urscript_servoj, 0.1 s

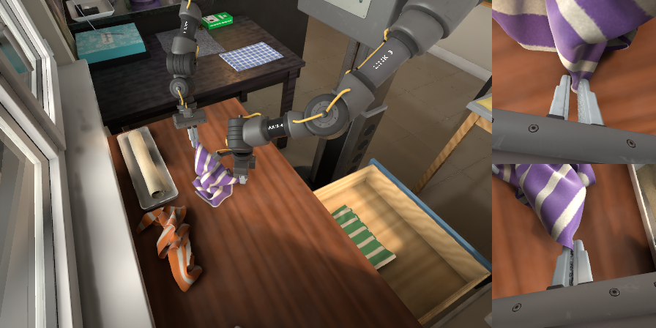R joints 72 19 -125 65 -20 11 58, 585 -127 878, 12 46 -88, 99 -9 9, 2. L joints 47 3 -72 50 -67 -40 83, 490 66 816, 0 0 -100, -61 -79 0, 12. Torso joints 940. Camera 783 602 1606, -32 -57 -76, -86 51 -1
servoj([1.2486, 0.3333, -2.1817, 1.1332, -0.3456, 0.1912, 1.0081]) # right
rq_move(251) # right
servoj([0.8119, 0.0520, -1.2522, 0.8742, -1.1766, -0.7067, 1.4573]) # left
rq_move(228) # left
set_torso([0.940])

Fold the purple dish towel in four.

servoj([1.2489, 0.3331, -2.1822, 1.1329, -0.3456, 0.1921, 1.0071]) # right
rq_move(255) # right
servoj([0.8104, 0.0542, -1.2520, 0.8784, -1.1778, -0.7078, 1.4592]) # left
rq_move(242) # left
